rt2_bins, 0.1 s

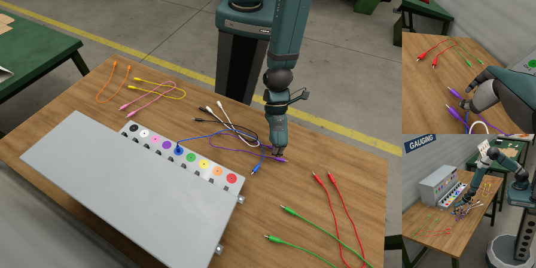R 544 261 873, -4 19 -98, 98 19 -1, 11, tips 15 28 124, 15 65 125, 6 44 74. Camera 929 135 1447, -51 -20 -83, -35 94 -1

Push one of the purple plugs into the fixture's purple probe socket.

0 126 128 127 128 128 128 225 128 128 128 128 128 128 128 128 128
